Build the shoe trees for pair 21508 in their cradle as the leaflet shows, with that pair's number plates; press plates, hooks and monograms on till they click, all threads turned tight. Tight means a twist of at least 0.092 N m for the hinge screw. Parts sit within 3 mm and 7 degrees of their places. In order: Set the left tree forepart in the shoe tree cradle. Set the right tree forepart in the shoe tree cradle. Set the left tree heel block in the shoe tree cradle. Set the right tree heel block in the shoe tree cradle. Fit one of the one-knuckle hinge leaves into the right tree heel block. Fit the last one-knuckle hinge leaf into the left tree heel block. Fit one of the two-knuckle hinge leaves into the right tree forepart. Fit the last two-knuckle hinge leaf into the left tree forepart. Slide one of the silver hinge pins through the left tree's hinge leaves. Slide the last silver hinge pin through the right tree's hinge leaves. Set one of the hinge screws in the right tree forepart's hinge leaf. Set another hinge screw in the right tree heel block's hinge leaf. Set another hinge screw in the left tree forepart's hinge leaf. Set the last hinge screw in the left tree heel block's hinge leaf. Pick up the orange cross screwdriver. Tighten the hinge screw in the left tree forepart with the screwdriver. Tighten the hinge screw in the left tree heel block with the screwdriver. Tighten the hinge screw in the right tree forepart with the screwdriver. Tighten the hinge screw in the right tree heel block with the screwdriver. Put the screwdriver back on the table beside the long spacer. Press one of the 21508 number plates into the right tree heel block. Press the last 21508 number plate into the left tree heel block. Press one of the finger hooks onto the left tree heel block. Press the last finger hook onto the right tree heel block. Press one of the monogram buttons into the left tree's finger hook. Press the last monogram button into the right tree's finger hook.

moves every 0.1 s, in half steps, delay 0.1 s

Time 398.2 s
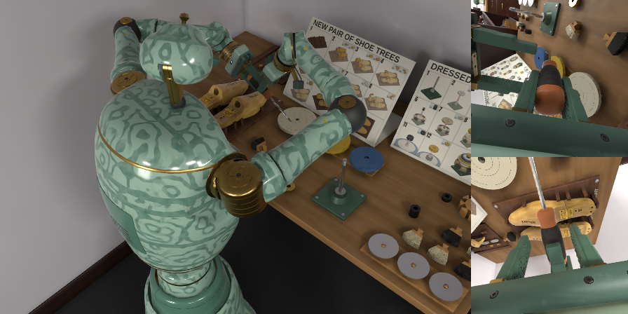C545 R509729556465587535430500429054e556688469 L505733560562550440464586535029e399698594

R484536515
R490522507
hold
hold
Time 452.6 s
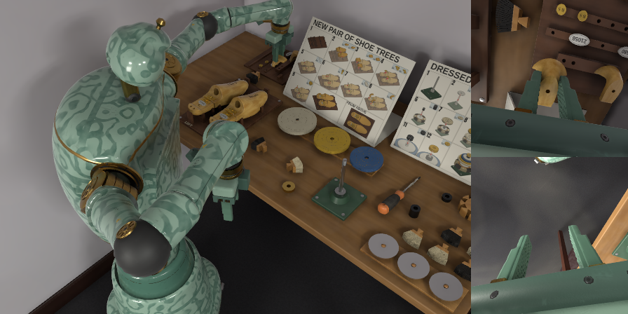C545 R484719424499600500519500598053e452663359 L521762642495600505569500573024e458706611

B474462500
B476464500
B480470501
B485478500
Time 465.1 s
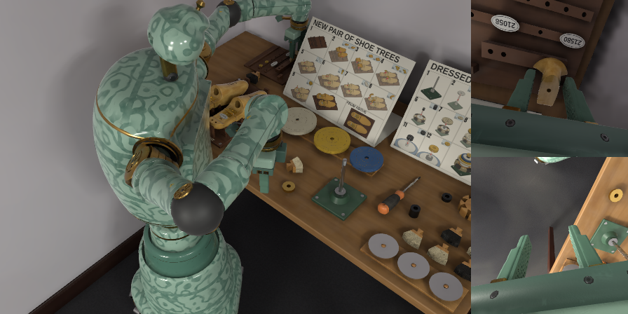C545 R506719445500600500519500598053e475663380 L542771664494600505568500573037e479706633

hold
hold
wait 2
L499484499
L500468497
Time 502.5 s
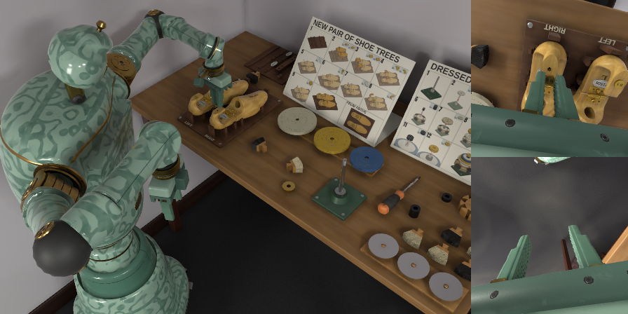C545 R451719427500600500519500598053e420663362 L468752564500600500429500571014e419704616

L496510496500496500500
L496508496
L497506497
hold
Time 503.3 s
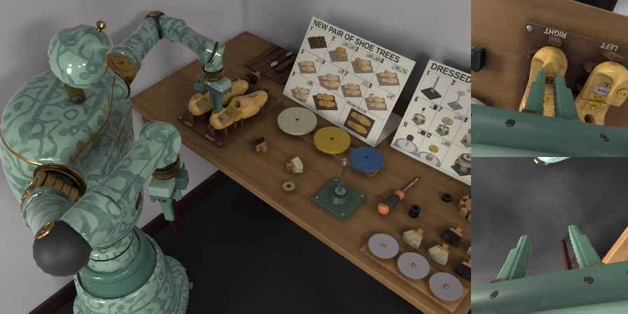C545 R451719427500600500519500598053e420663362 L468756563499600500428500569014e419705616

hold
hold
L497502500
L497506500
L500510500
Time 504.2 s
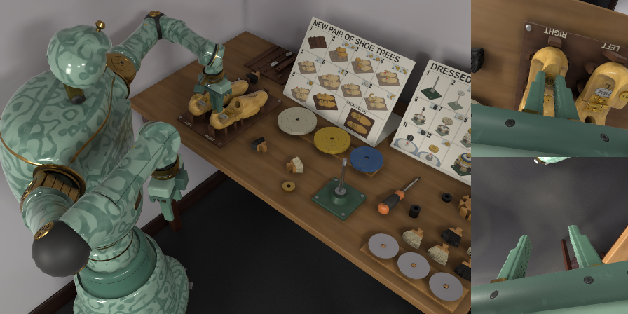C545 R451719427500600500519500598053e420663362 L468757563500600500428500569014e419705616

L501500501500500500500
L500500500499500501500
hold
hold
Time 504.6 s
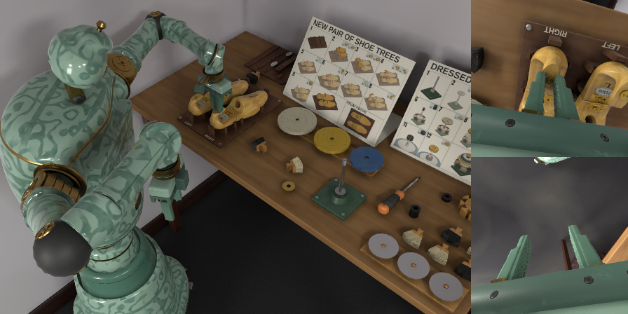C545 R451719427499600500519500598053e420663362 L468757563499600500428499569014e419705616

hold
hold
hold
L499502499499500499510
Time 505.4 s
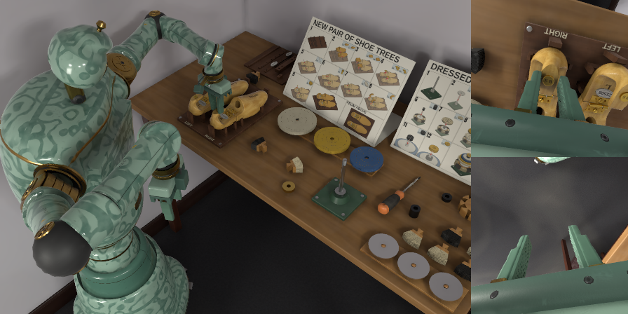C545 R451719427500600500519500598053e420663362 L468758563500600500428500569024e419705616

L499488501
L498474504500500500507
L495466515
L492468529500500500514
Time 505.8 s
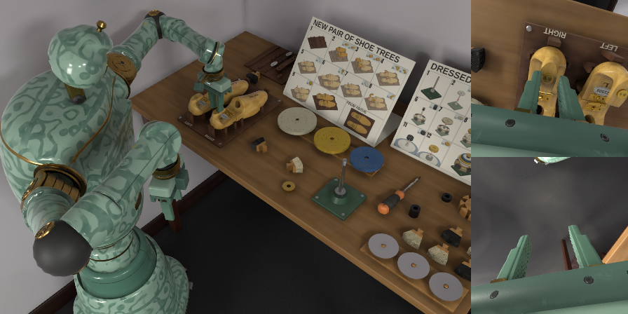C545 R451719427500600500519500598053e420663362 L468755564499600499428500569029e418704616

L486466547
L484460560499500499508
L484460560
L486468550
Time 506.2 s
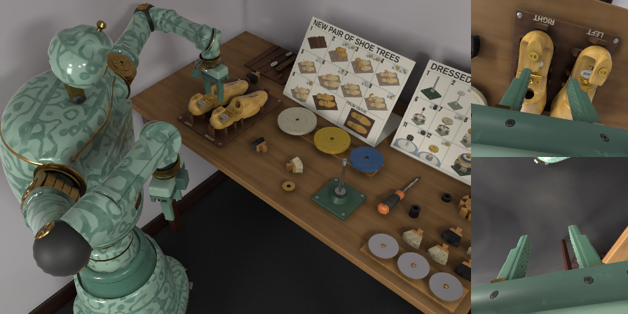C545 R451719427499600500519500598053e420663362 L465748573500600499428501569051e409697618

L492482529
L497494511
hold
hold
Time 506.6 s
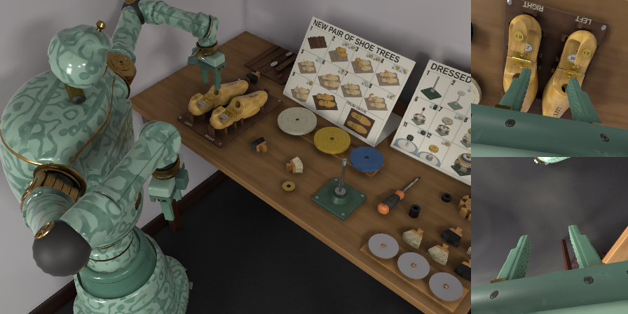C545 R451719427500600500519500598053e420663362 L464743579500600498428501569051e402692618

L500470500500500500532
L500442500500500500540
L500434500500500500540
L499442499500500500520
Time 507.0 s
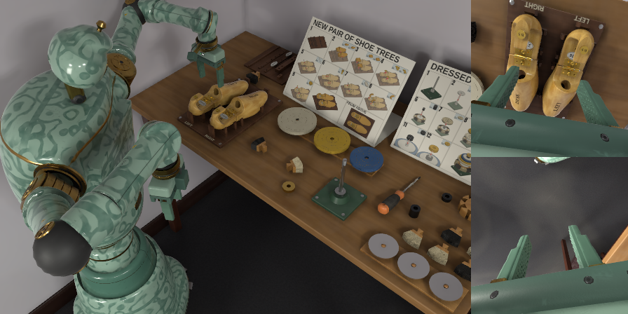C545 R451719427500600500519500598053e420663362 L464738580500600498428501569091e403692618

L499464499
hold
hold
hold
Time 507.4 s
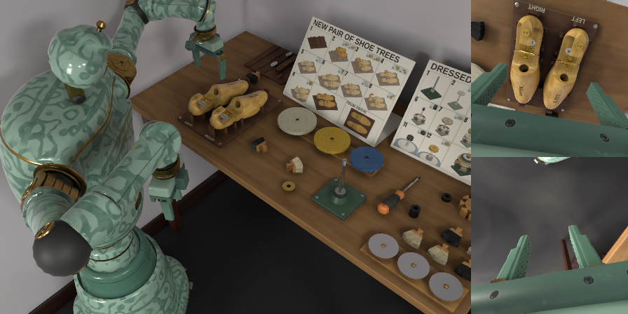C545 R451719427500600500519500598053e420663362 L464730579500600499428501569110e405692618

hold
hold
hold
hold
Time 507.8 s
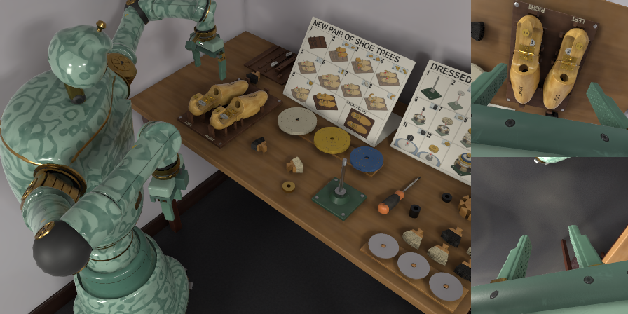C545 R451719427500600500519500598053e420663362 L464730579500600499428501569110e405692618

hold
hold
hold
hold
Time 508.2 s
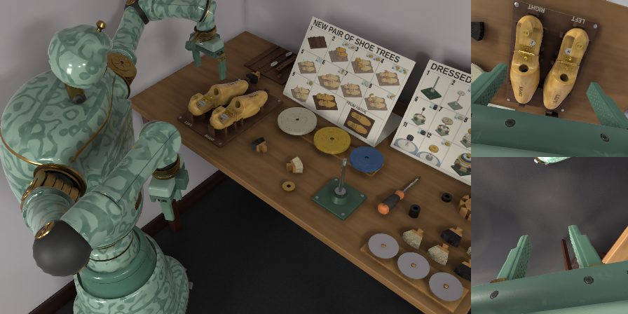C545 R451719427500600500519500598053e420663362 L464730579500600499428501569110e405692618

done
